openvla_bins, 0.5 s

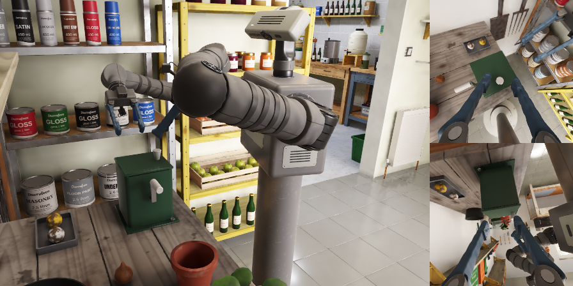R -278 -49 1108, 37 78 -51, 89 -13 44, 60. L -156 -43 998, -61 72 34, 13 -33 93, 50. Camera 1452, 2 -94 -33

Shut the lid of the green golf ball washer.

128 128 128 128 128 128 123 128 127 127 128 128 128 103
